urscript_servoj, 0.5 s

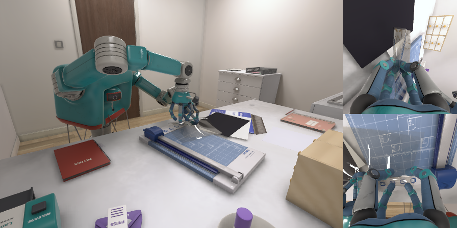R joints 116 48 -100 85 -65 77 50, 535 -153 93, 0 0 -100, -100 -8 0, 35, tips 0 -24 123, 24 0 123, 0 24 123, -24 0 123. L joints 60 18 -41 95 -152 63 72, 595 -50 47, 64 -55 -54, 75 29 59, 0, tips 0 4 123, 9 0 123, 0 -10 126, -5 0 124. Torso joints 254. Camera 656 -879 376, -21 92 -34, 97 23 1
servoj([2.0167, 0.8390, -1.7411, 1.4861, -1.1349, 1.3385, 0.8677]) # right
rq_move(184) # right
set_thumb([0.000, -0.024, 0.123]) # right
set_index([0.024, 0.000, 0.123]) # right
set_middle([0.000, 0.024, 0.123]) # right
set_ring([-0.024, 0.000, 0.123]) # right
servoj([1.0538, 0.3088, -0.7128, 1.6606, -2.6505, 1.0928, 1.2493]) # left
rq_move(254) # left
set_thumb([0.000, 0.004, 0.123]) # left
set_index([0.009, 0.000, 0.123]) # left
set_middle([0.000, -0.010, 0.126]) # left
set_ring([-0.005, 0.000, 0.124]) # left
set_torso([0.254])

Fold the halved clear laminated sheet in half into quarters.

servoj([1.0889, 0.2832, -0.7102, 1.5642, -2.6330, 1.0474, 1.2190]) # left
rq_move(255) # left
set_thumb([0.000, -0.029, 0.091]) # left
set_index([-0.036, 0.000, 0.072]) # left
set_middle([0.000, 0.038, 0.067]) # left
set_ring([0.037, 0.000, 0.069]) # left
